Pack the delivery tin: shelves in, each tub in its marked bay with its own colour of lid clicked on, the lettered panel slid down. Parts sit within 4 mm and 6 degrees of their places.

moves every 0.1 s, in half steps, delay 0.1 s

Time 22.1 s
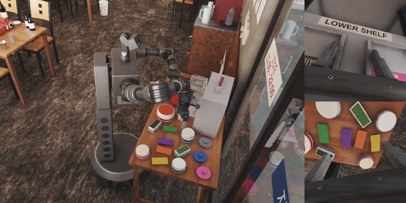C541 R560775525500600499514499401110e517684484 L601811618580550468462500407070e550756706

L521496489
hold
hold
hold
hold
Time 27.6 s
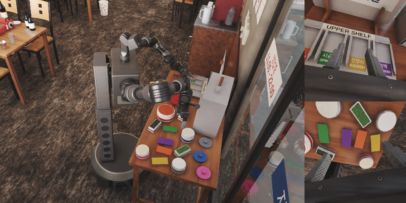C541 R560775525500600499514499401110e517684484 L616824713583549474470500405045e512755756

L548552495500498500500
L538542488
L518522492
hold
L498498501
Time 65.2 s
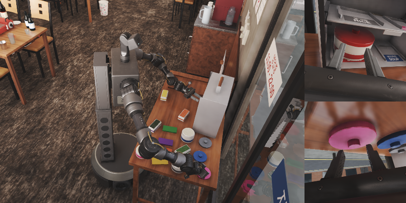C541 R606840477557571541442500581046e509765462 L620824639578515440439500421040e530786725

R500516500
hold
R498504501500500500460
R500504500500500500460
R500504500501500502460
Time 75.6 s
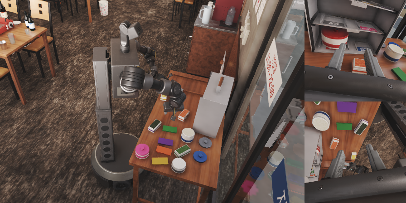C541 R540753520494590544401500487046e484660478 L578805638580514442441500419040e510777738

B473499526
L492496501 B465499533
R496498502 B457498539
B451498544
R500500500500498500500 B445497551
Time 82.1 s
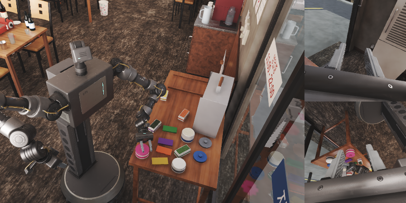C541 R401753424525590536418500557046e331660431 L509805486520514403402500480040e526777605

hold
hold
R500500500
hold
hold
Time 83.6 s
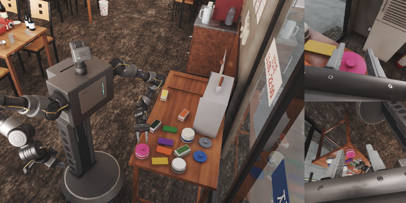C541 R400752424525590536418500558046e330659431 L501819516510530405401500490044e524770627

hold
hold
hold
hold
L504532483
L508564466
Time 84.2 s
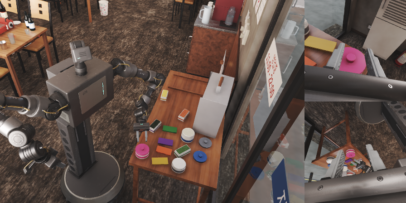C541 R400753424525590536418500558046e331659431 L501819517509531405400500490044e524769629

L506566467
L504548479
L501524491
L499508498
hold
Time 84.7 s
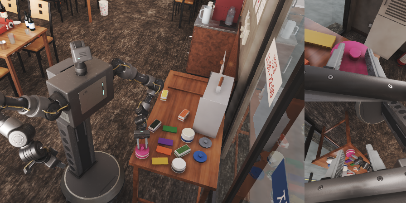C541 R400753424525590536418500558046e331659431 L502832510509530405400499490044e522777621

L501502502502500499460
L500502500502500499460
L500502500500500500460
L500502500500500500464
hold
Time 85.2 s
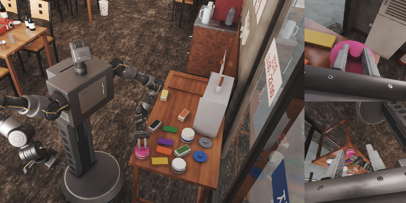C541 R400753424525590536418500558046e331659431 L502832511509531405400500490025e522777621

hold
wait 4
L510480509500496500500
L522460521500494500500
L546450544500486500500e510458544
L566460565500478500500e502454558
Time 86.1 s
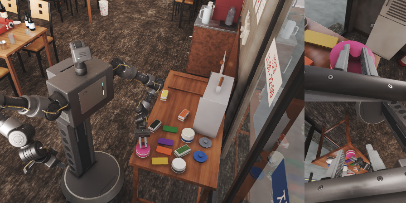C541 R400753424525590536418500558046e331659431 L504828512512531406401500488024e522774624

L581466581498474501500e494452568
L584468582497474499500e489454567
L584470582499472498500e489454561
L583470580500472500500
L584468582498474501500
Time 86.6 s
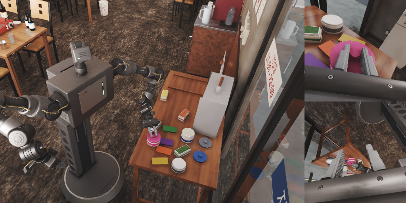C541 R400752424525590536418500558046e330660431 L524820532532531410406500467024e521762640

L585470584500474500500
L585470584499472498500
L582470583499472498500
L583470585500472500500
L583470585500472500500
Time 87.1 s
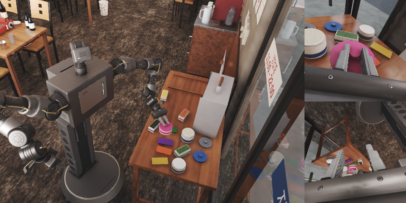C541 R400752424525590536418500558046e331660431 L546812553552531420416500445024e517749654

L582468583500474500500
L583468585500474500500
L584468586499472498500
L582470587499472498500
L581470585500472500500
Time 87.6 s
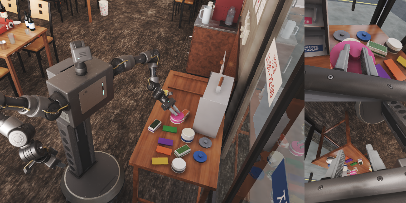C541 R400752424525590536418500558046e330660431 L568805575570531435432500427024e512738662

L579470586500474500500
L579468584500474500500
L575470581499474498500
L548480553500482500500
hold
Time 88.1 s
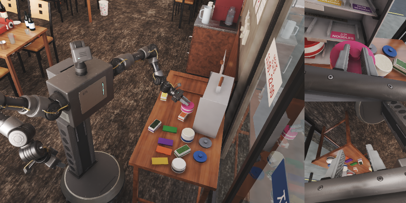C541 R400752424525590536418500558046e330660431 L589797596583531453451500413024e508731666

hold
hold
hold
hold
hold
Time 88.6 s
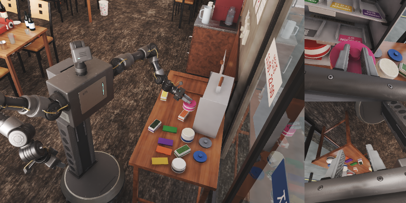C541 R400752424525590536418500558046e331660431 L591796599584531456454499411024e508730667

L497498499
hold
L499498498
hold
L506498498499500498500
L531500487501500497500
L559500475
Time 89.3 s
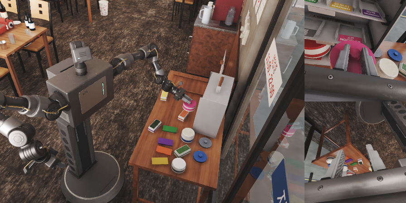C541 R400752424525590536418500558046e331660431 L591797599584531456454500411024e508730667

L575502467e537522465
L578502468
L578498468
L575500471
L573500472
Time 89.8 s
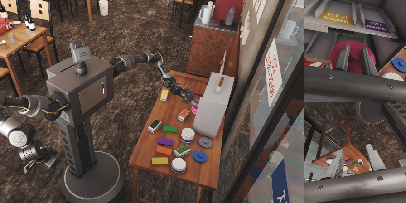C541 R400752424525590536418500558046e331659431 L609797591584531456453500412024e517736658

L567500474
L554504478
L537504485
L518502492
L504502500500498500516
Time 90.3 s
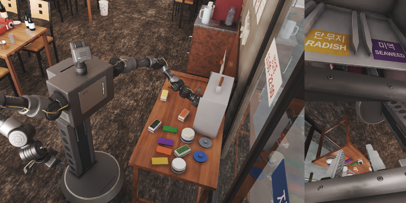C541 R400753424525590536418500558046e331659431 L625798584584530456453500412024e524742647

L498502501
hold
hold
hold
L498500501
L494498502
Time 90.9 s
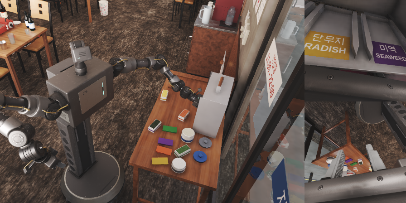C541 R400753424525590536418500558046e331659431 L626798584585530456454500411040e525742646

L473496513
L450496525
L429496538
L420496542
L416496542500502500500
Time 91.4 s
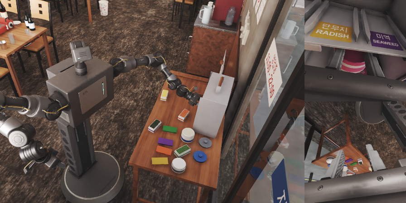C541 R400753424525590536418500558046e331659431 L619798588585531457454500411040e520739654

L423498539
L452500525
L482500510
L499500498500500500500
hold
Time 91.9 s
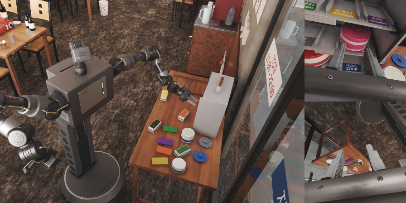C541 R400752424525590536418500558046e331659431 L601797597584531456454500411040e512733663

hold
hold
hold
hold
L503500501
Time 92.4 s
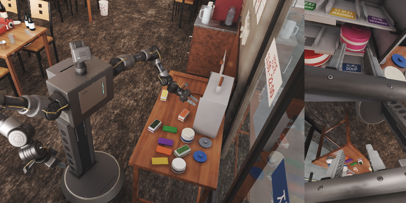C541 R400752424525590536418500558046e331659431 L602797597584531456454500411040e512734663

hold
hold
hold
L484506461495504515530
L468514424490510528500
L461516401489512535500
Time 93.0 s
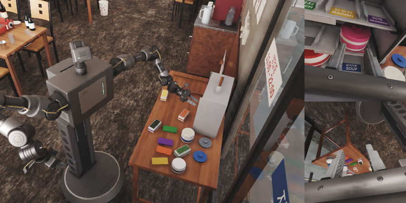C541 R400752424525590536418500558046e331659431 L601798595583533455453498412040e513733663

L460518404489512537500
L456516406492512538500
L453516409492512538500e529502471
L449516413494510537500e533500465
L444518413496510538500
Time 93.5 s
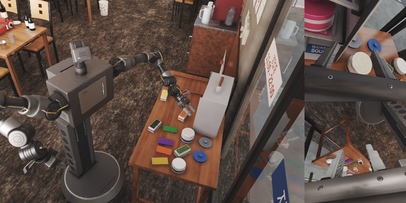C541 R400753424525590536418500558046e331659431 L590802570564553444449474418070e518734657

L440520414501510539500
L437518416501510539500
L435518423504508540500
L431520429507506538500
L431524438514506538500
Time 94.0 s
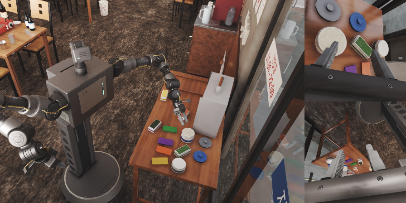C541 R400753424525590536418500558046e331659431 L576806550541568439453458422070e527736646

L433528448516504534500e540498429
L436534460522502532500
L439538473527500528500
L446542484530500526500
L450540490532498524500
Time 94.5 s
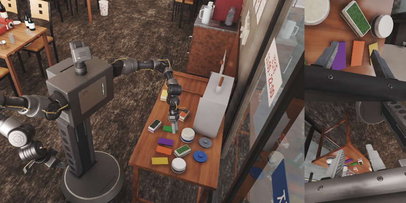C541 R400753424525590536418500558046e331659431 L557815536513587452466459416070e536736628

L458540498534494518500
L465538504536492513500
L475538513538492508500
L482536518536490504500
L486540519531492502500
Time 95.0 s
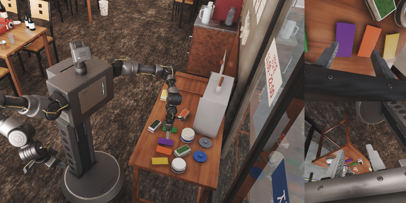C541 R400752424525590536418500558046e331659431 L547825536501598481475482405070e541738607

L489550515527492502500
L494562511516496502500
L498568505506498500500
L501546502502500499500
hold
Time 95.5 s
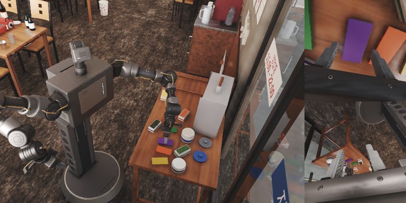C541 R400753424525590536418500558046e331659431 L545839540500600500480500402070e541744595

L500500500
hold
L498502501
L494512500
L490522502500498500500
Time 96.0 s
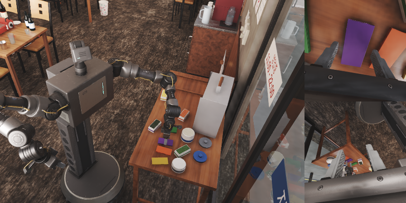C541 R400753424525590536418500558046e331659431 L545841540501600500480500402070e541745594

L492528501
L498526501
L500516500
hold
hold
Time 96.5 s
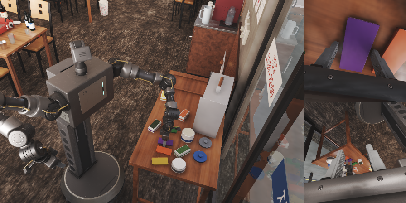C541 R400753424525590536418500558046e331659431 L543847540501600500481500402070e540749593

L500498500498500501460
L500498500498500501460
L500500500500500500460
L500500500500500500460
L500500500500500500490
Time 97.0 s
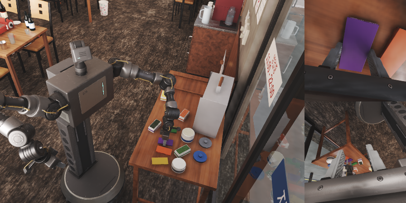C541 R400752424525590536418500558046e331659431 L543847540500600500481500402054e540749594

L500500500500500500490
L500500500500500500490
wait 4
L498480505500502500500e506480504
L497460514500506500500
L493448540500516500500
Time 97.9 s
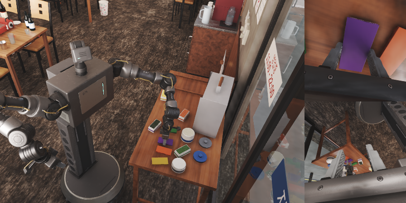C541 R400753424525590536418500558046e331660431 L543844540501600499480499402053e540748594

L484452565500526500500
L481454579500532500500
L479456585501534502500
L480456586501534502500
L481458579501538502500
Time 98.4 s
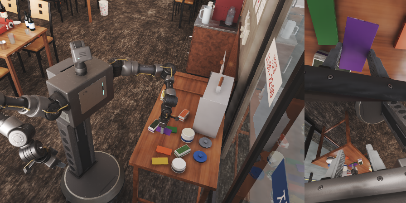C541 R400752424525590536418500558046e330660431 L539832558500600499457499410053e541739611

L489472550502564499500
L495490519502594499500
L500500500500608500500
L501500497501610502500e503488497
L500500500500612500500
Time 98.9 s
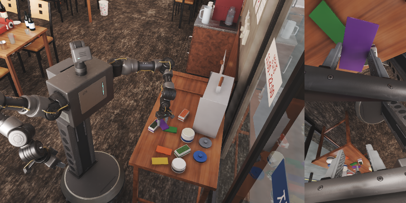C541 R400753424525590536418500558046e330660431 L537827567500600500408500461053e538734622

L500500500500612500500
L498500501500612500500
L500500500500606500500
L500500500500566500500
hold
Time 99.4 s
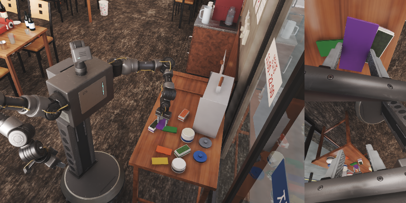C541 R400752424525590536418500558046e331659431 L537827567500600500415500553053e539733622

L500500500500504500500
hold
hold
L482510518500500506500
L462522538501500513500e490504528
L453528548502500516500
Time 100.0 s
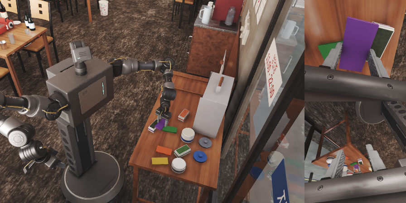C541 R400753424525590536418500558046e331659431 L536828568498600500418499557053e538733622

L454528545502500516500
L464528528
L478526509500500504500
L483516496
L485506495
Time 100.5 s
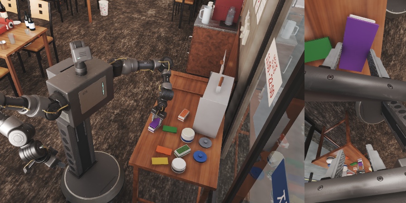C541 R400752424525590536418500558046e330660431 L526835577488599501418490557053e536736628

L488504498500500494500
L494506500499500487500
L497512499498500484500
L500514500498500484500
L500510500
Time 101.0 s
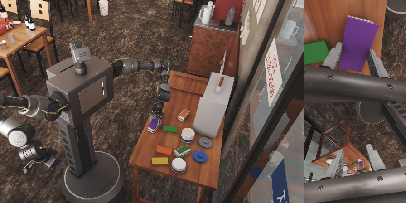C541 R400752424525590536418500558046e331660431 L524837576494600501418494557053e536738628

hold
L500502500500500500500
hold
L500504500
L501512502
L501520502
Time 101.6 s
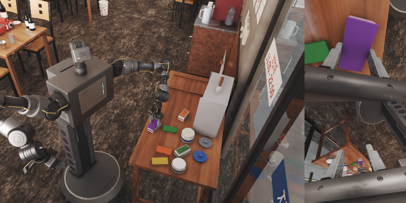C541 R400752424525590536418500558046e331660431 L524838576500600500418500557053e536739628

L501528502
L500532500
L500534500
hold
hold
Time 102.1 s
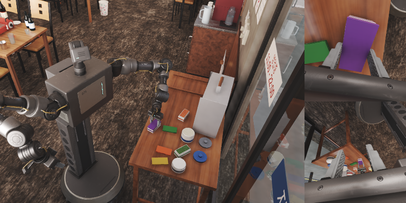C541 R399753424526590536418500558046e331660431 L524839576501600500418501557053e536739628

L501516502
L501502502
L500500500
L500498500499500503517
hold
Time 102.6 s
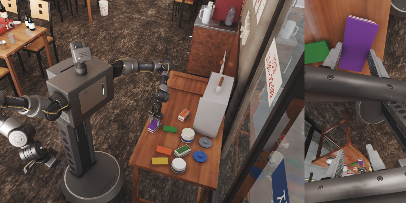C541 R400753424525590536418500558046e330660431 L524839576500600500418500557053e536739628

hold
L500500500500500500500
L500498500
L500484500
L501470502498500501500
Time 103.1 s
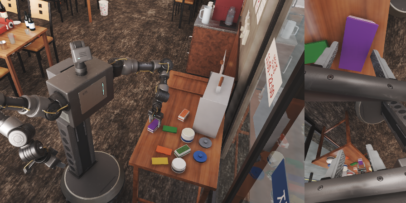C541 R400752424525590536418500558046e330660431 L524838576500600500418500557070e536739628

L501470502492500506500
L502480504483500511497
L503492507475500517497
L506500510470500521500
L508502510468500522500
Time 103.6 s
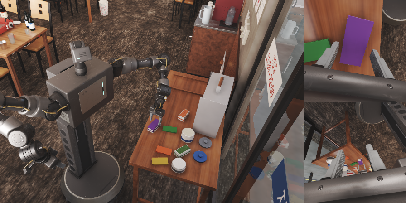C541 R400752424525590536418500558046e330660431 L524833577491599487418500557067e531735638

L506502510466500523500
L506500508465500521500
L506500510465500521500
L508498510468500522500
L509498511468500522500
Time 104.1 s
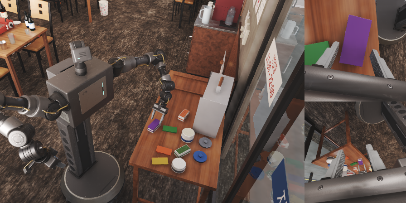C541 R400752424525590536418500558046e330660431 L526833580472587459418500557067e523735651

L506500510468500522500
L506500510466500523500
L506498510466500523500
L507496512468500522500
L507496512468500522500
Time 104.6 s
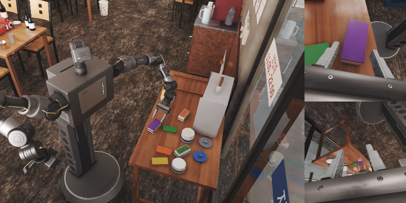C541 R400752424525590536418500558046e330660431 L528833582457567439418500557067e521738653

L506496510470498521500
L505498507479500513500
hold
hold
hold
